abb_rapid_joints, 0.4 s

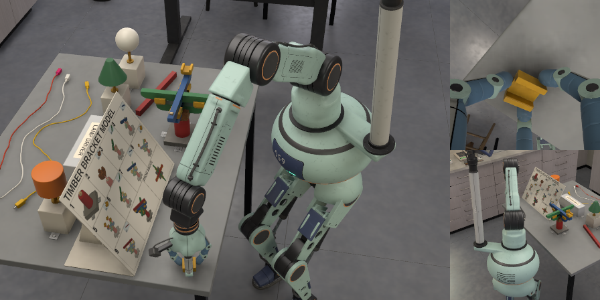R joints -19 42 82 -4 47 143, 529 194 21, 0 0 -100, -52 -85 0, 34, tips 0 -24 145, 23 12 146, -22 12 146. Torso joints 249. Base. Camera 955 967 1225, -42 -60 -68, -82 58 -1
MoveAbsJ [-19.3,42.1,82.2,-4.2,47.1,143.3], vmax, fine, tool0;
g_MoveTo 34.1;
Set_thumb [0.0,-23.7,145.4];
Set_index [23.2,12.4,146.0];
Set_middle [-22.2,11.8,146.0];
Set_torso [249.1];
Set_base [0.0,0.0,0.0];

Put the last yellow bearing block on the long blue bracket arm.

MoveAbsJ [-17.6,36.0,87.2,-3.8,48.0,141.9], vmax, fine, tool0;
g_MoveTo 19.1;
Set_thumb [0.0,-19.4,143.9];
Set_index [15.5,9.2,143.1];
Set_middle [-14.2,8.6,142.9];
